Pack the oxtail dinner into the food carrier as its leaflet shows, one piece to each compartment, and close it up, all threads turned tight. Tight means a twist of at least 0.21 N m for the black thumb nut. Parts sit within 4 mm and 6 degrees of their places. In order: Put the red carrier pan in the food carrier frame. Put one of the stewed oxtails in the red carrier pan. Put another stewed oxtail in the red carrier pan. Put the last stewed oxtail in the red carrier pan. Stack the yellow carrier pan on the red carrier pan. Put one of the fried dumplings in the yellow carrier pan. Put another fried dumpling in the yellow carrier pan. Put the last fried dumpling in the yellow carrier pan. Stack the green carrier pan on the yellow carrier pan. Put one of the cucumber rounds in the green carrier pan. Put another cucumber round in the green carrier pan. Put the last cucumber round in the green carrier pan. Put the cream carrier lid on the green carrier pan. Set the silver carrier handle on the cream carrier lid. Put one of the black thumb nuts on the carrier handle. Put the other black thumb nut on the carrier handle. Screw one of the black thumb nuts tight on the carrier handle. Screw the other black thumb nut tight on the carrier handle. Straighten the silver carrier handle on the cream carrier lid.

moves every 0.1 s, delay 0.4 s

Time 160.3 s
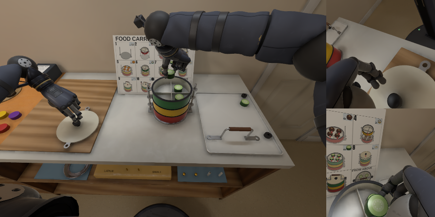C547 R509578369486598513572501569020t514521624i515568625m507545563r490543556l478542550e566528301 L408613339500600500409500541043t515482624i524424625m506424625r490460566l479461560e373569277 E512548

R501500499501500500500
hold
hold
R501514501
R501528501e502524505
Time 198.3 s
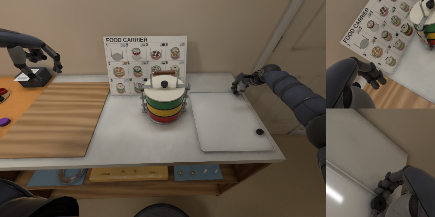C547 R607629394500600500498500600025t515531623i523571625m506571625r490541557l478541551e603571292 L415561340500600500449500414042t514482625i524425625m506425625r490460566l479461560e368559266 E512548

Rt503510497
hold
hold
hold
hold
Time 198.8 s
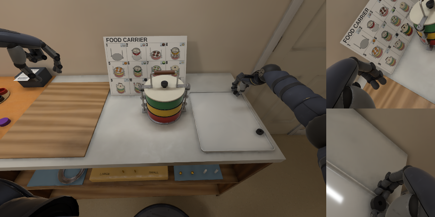C547 R607629394500600500498500600024t515531623i523571625m506571625r490543556l478542551e603571292 L415561340500600500449500414042t514482625i524425625m506425625r490460566l479461560e368559266 E512548

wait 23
R500498500
R500486500500499500500
R500472500500496500500t502511497i499493499m500493499
R500457499500494500500m500495499e507478501
R500448499500493500500e506473500
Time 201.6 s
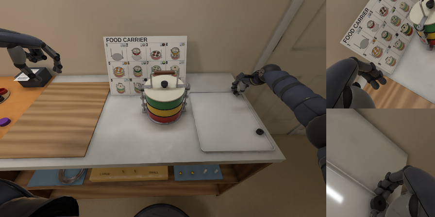C547 R607629394500600500498500600025t515531623i523571625m506571625r490543556l478542551e603571292 L415561340500600500449500414042t514482625i524425625m506425625r490460566l479461560e368559266 E512548

R498443499500492500500t500510497i499494499m500495499e502472502
R494444499500491500500
R484449496500491500500
R472456493500492500500
R460467490500492500500
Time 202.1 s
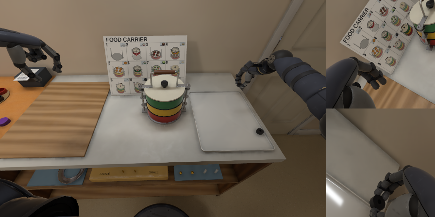C547 R607612394500600500490500599021t517533623i523569625m506568625r490543556l478542551e605562291 L415561340500600500449500414042t514482625i524425625m506425625r490460566l479461560e368559266 E512548

R453477488499492500500
R448485487499492500500e502492497
R447488487500492501500e500491501
R447489487500492501500
R447489487500492501500
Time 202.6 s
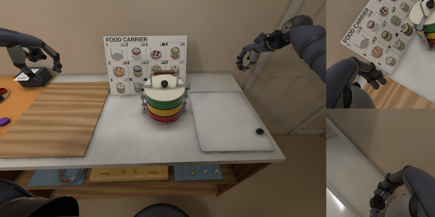C547 R595587392500600501474499597021t516533623i523569625m506568625r490543556l478542551e607552290 L415560340500600500449500414042t514482625i524425625m506425625r490460566l479461560e368559266 E512548

R446489487500491500500
R446488487499491500500
R447489487499492500500t499511497i500494499m500494498e484492509
R447489487500492501500e483490509
R447489487500492501500
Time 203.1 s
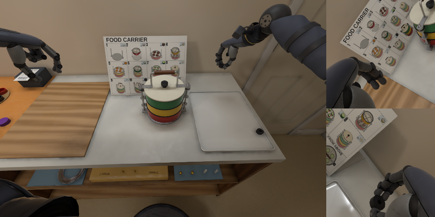C547 R567580385500600501460500592021t516533623i523569625m506568625r490543556l478542551e606548291 L415561340500600500449500414042t514482625i524425625m506425625r490460566l479461560e368559266 E512548

R447488487500492500500
R447489487500492500500
R447489487500492500500
R447489487500491500500e471490509
R447488487500491501500
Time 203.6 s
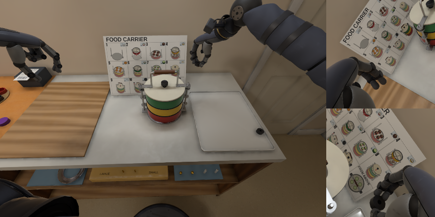C547 R538573378500600500446500584020t515533623i524568625m506568625r490543556l478542551e597544296 L415560340500600500449500414042t514482625i524425625m506425625r490460566l479461560e368559266 E512548

R447489487500492501500
R448490487500492500500
R452495488500493500500
R458502489500495500500t502512496e472491502
R467512492e481489499
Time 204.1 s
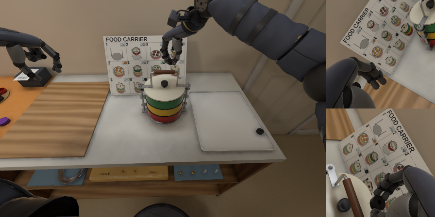C547 R509567371500600500433500574020t515533623i524568625m506568625r490543556l478542551e582539301 L415560340500600500449500414042t514482625i524425625m506425625r490460566l479461560e368559266 E512548

R476519494e487491499
R486527496e495502501
R492530498e500510502
R497529499e502513503
R499522499e503510502
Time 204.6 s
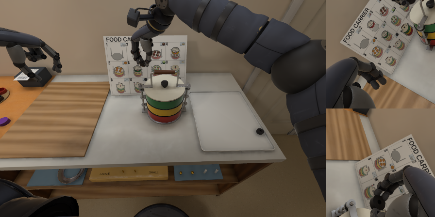C547 R484567365500600500426500567020t515533623i524568625m506568625r490543556l478542551e566535304 L415560340500600500449500414042t514482625i524425625m506425625r490460566l479461560e368559266 E512548

R501511500
hold
R501500500
hold
hold
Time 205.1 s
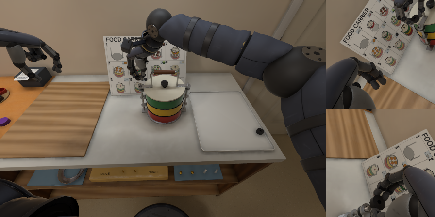C547 R480582364500600500426500567020t516533623i524568625m506568625r490543556l478542551e564539304 L415560340500600500449500414042t514482625i524425625m506425625r490460566l479461560e368559266 E512548

R501502499502500501500
R502504498503500502500
R503505497503500503500
R503505497503500503500
R502505498503500502500
R501504499t501511497i498493498
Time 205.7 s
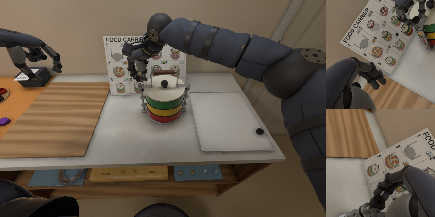C547 R480583364499600501426499567020t516533623i524568625m506568625r490543556l478542551e566540304 L415561340500600500449500414042t514482625i524425625m506425625r490460566l479461560e368559266 E512548

R500504500
R500505500
R500506500t501512496i499495499
R501508500
R500500501500500500500
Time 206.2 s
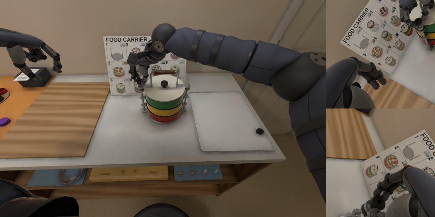C547 R481586363496600506426493567020t516533623i523568625m506568625r490543556l478542551e570541304 L415561340500600500449500414042t514482625i524425625m506425625r490460566l479461560e368559266 E512548

R500499501
hold
hold
hold
hold
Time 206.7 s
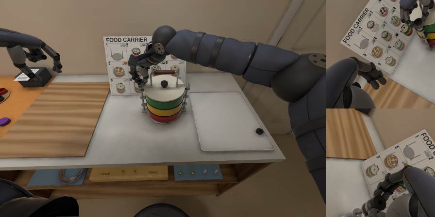C547 R481586364495600506426492567020t515533623i523568625m506568625r490543556l478542551e570542305 L415561340500600500449500414042t514482625i524425625m506425625r490460566l479461560e368559266 E512548

R500496500
R500493500
R501492500
R501493499
R500495500
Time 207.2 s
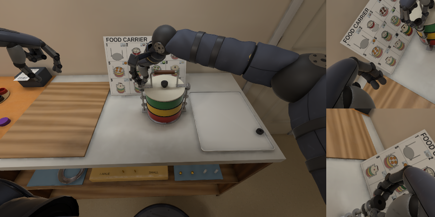C547 R481586364495600506426492567020t516533623i523568625m506568625r490543556l478542551e570542304 L415561340500600500449500414042t514482625i524425625m506425625r490460566l479461560e368559266 E512548

R500498500
hold
hold
R500501499
R500503499
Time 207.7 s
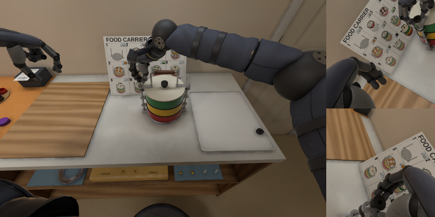C547 R481583364495600506426492567020t516533623i523568625m506568625r490543556l478542551e570541304 L415561340500600500449500414042t514482625i524425625m506425625r490460566l479461560e368559266 E512548

R500505499
R500506499
R500505500
R500504500
R500505499t500512497
R500506499
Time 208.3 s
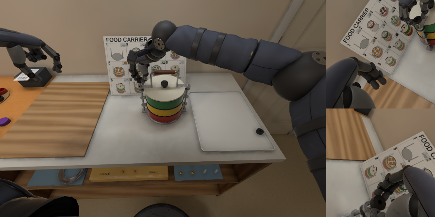C547 R481584363495600506426492567020t516533623i523568625m506568625r490543556l478542551e570541304 L415561340500600500449500414042t514482625i524425625m506425625r490460566l479461560e368559266 E512548

R500506500
R500507500
R500500500
hold
hold
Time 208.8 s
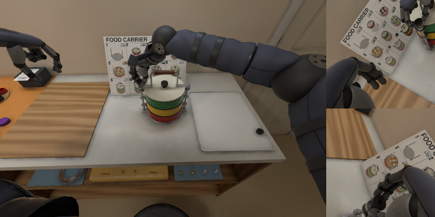C547 R480586363495600507426492567020t515533624i523568625m506568624r490543556l478542551e571542305 L415561340500600500449500414042t514482625i524425625m506425625r490460566l479461560e368559266 E512548

hold
hold
hold
R500495500
R500492500
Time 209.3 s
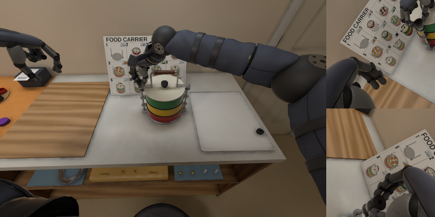C547 R480587363495600506426492567020t515533624i523568625m506568625r490543556l478542551e571542304 L415561340500600500449500414042t514482625i524425625m506425625r490460566l479461560e368559266 E512548

R501491499
R501492499
hold
R500498501
hold
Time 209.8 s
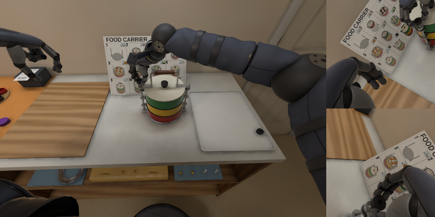C547 R480585363495600506426492567020t515533624i523568625m506568625r490543556l478542551e570542304 L415561340500600500449500414042t514482625i524425625m506425625r490460566l479461560e368559266 E512548

hold
hold
R501502499
R501504499
R500506500
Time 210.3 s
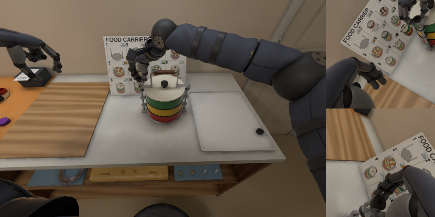C547 R480583363495600506426492567020t515533624i523568625m506568625r490543556l478542551e570541304 L415561340500600500449500414042t514482625i524425625m506425625r490460566l479461560e368559266 E512548

R500505500
R500504499
R500503499
R500504500
R500504500
R500504500
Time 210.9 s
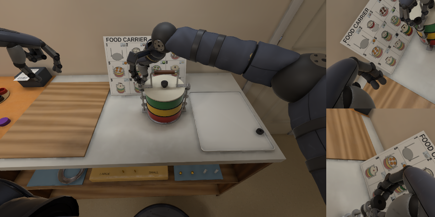C547 R480585363495600506426492567020t515533624i523568625m506568625r490543556l478542551e571542304 L415561340500600500449500414042t514482625i524425625m506425625r490460566l479461560e368559266 E512548

R500505499
R500505499
R500503499
hold
hold
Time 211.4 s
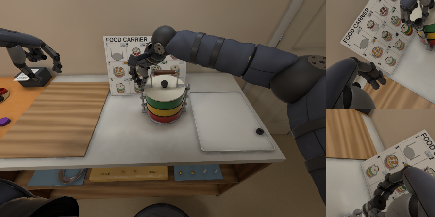C547 R480587363495600506426492567020t515533624i523568625m506568625r490543556l478542551e571543304 L415561340500600500449500414042t514482625i524425625m506425625r490460566l479461560e368559266 E512548

hold
Rt501506498i500497499m500496499
Rt500499500i500499500m500499500
Rt500498500i500501500m500501500
Rt500497500i500503500m500503500
Rt500497500i500504500m500504500
Rt500490501i500506500m500507500r500499502l500499501
Rt501490501i500503500m500505500r500497503l501497503
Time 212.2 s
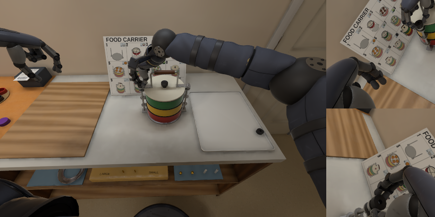C547 R480588363495600506426492567022t514533624i523569625m506570625r490543556l478542551e571544304 L415561340500600500449500414042t514482625i524425625m506425625r490460566l479461560e368559266 E512548

Rt501492500m500501500r500498506l501498505
Ri501499500m501497500r500499504l500499503
Rt500498500r500500503l500500502
R501493500499501500500r500500502l500500502
R501480500499502500500r500500502
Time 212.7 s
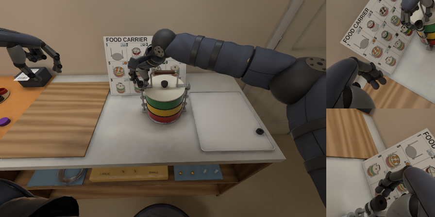C547 R480588363495600506426492567039t515522625i523575625m506577625r490540558l479539553e571544305 L415561340500600500449500414042t514482625i524425625m506425625r490460566l479461560e368559266 E512548

R502465500500504500500r500500502l501500502e498477496
R506454498500506499500r500500502
R517454495499507499500r500500502l500500502
R533466492499507500500r500500502
R546482490499507500500l500500501
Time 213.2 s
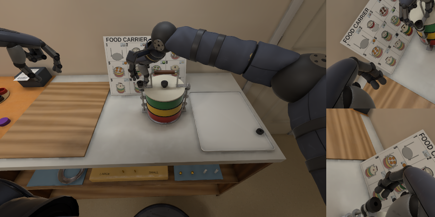C547 R481583363495600506428493569040t515519624i524574625m507574625r490540563l478539557e570542304 L415561340500600500449500414042t514482625i524425625m506425625r490460566l479461560e368559266 E512548

R553498488499507500500e546494485
R554507488499507500500e547498482
R553510487498507499500e545503481
R552511487498506499500e543506479
R552512487499506499500e542506476
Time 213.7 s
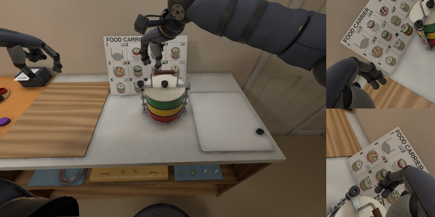C547 R496565359497600505437494578040t515520624i524574625m507574625r490540566l478539559e580531299 L415561340500600500449500414042t514482625i524425625m506425625r490460566l479461560e368559266 E512548

R553511488499507499500e540508474
R554510488498507500500e537508472
R553511487498507500500
R552511487499507499500
R552511487499507499500
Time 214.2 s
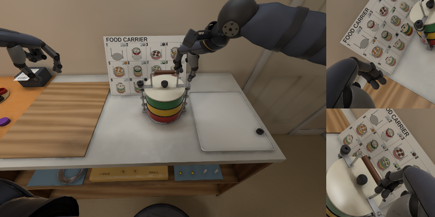C547 R525571352498600504447495585040t515520624i524574625m507574625r490540566l479539559e605532288 L415561340500600500449500414042t514482625i524425625m506425625r490460566l479461560e368559266 E512548

R553510488499507499500e528511466
R553510488499507500500e525509464
R553511487498506500500e522509464
R553511487498506499500
R552510488499507499500
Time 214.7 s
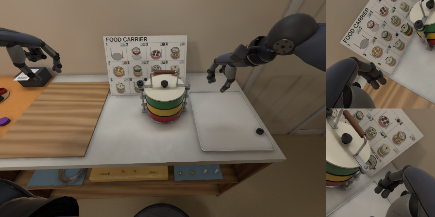C547 R554577345499600503459497591040t515520624i524574625m507574625r490540566l479539559e624538271 L415560340500600500449500414042t514482625i524425625m506425625r490460566l479461560e368559266 E512548

R552510488499507499500
R553511488499507500500
R551516488499507500500
R547522488499505499500
R539532490499503499500
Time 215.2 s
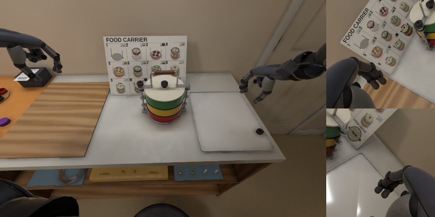C547 R582583338499600501471499596040t515520624i524574625m507574625r490540566l479539559e636544251 L415561340500600500449500414042t514482625i524425625m506425625r490460566l479461560e368559266 E512548

R528542494e503509482
R516549497e502509490
R507551499e501510497
R502545499e500509501
R500531500e500505502
